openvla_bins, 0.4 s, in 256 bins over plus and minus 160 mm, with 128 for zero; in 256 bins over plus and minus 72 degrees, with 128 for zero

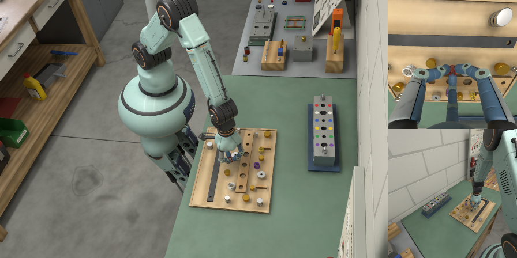R 135 107 1556, 16 67 73, 63 -64 45, 11, tips 0 -13 146, 12 7 145, -11 7 146. Base. Camera 1270, -16 -67 -72

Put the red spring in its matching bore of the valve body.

188 86 131 128 128 128 0 128 129 128 127 127 128 129 127 128 128 128 128
